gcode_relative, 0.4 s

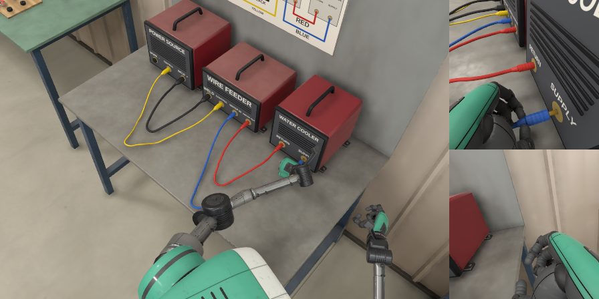R 729 -8 104, 26 77 -58, 97 -21 15, 14, tips 17 27 106, 17 67 108, 6 44 74, -10 40 66, -22 40 59. L 749 292 36, 55 -5 -84, 9 -99 12, 1, tips 17 -35 106, 19 -58 108, 6 -45 64, -11 -43 56, -22 -42 51. Base. Camera -146 -171 1398, 44 42 -79, 71 -71 2

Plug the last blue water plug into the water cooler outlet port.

T1 G91 G1 X0.0 Y0.0 Z0.0 A0.0 B0.0 C0.0 S14.2
T2 G91 G1 X0.7 Y-0.3 Z5.8 A-0.1 B2.0 C-0.4 S0.0
T2 M100 (thumb) -1.0 -4.1 -2.0
T2 M100 (index) 1.0 4.5 -2.9
